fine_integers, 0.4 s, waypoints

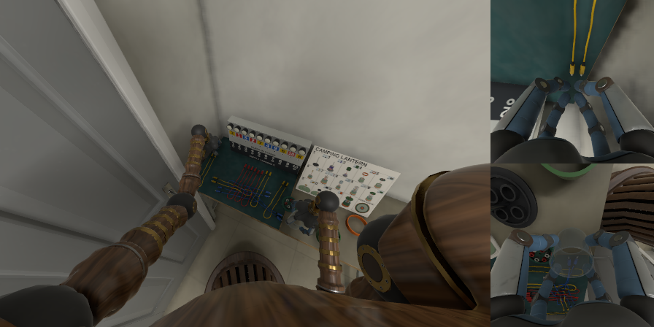R 312 -331 78, 8 12 -99, -15 98 10, 73, tips 0 -48 179, 46 0 178, 0 45 178, -47 0 178. L 876 64 74, 34 -16 -93, -29 92 -27, 19, tips 0 19 179, 19 0 179, 0 -19 179, -19 0 178. Base. Head -10 54. Camera 107 -14 945, 57 -11 -81, -18 -98 0
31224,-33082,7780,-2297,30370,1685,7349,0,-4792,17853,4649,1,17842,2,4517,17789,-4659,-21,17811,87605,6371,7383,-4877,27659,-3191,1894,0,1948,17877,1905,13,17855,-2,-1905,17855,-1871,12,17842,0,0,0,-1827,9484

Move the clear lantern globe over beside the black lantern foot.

28542,-36052,6035,-2284,30413,1608,5879,0,-3769,17489,3249,1,17442,13,3213,17308,-3160,79,17411,87597,6362,7393,-4881,27657,-3191,1915,0,1946,17880,1971,12,17859,-2,-1972,17860,-1904,11,17859,3,1,-1,-1824,9468
